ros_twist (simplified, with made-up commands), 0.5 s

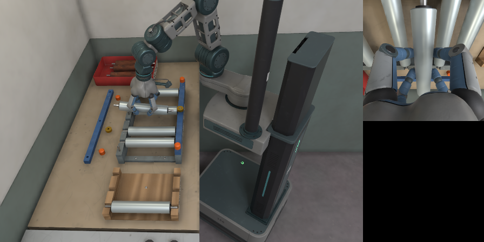R 356 325 134, 12 8 -99, 18 98 10, 54, tips 0 -36 156, 37 0 157, 0 37 157, -37 0 157. Base. Camera -334 914 933, 45 -54 -71, -80 -60 -5

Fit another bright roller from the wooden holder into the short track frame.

twist: {linear: {x: -0.002, y: -0.012, z: -0.098}, angular: {x: 0.01, y: 0.00, z: 0.00}}
gripper: {position: 0.039}
thumb: {thumb_x: 0.000, thumb_y: 0.000, thumb_z: 0.000}
index: {index_x: 0.000, index_y: 0.000, index_z: 0.000}
middle: {middle_x: 0.000, middle_y: 0.000, middle_z: 0.000}
ring: {ring_x: 0.000, ring_y: 0.000, ring_z: 0.000}
cmd_vel: {linear: {x: 0.000, y: 0.000}, angular: {z: 0.000}}
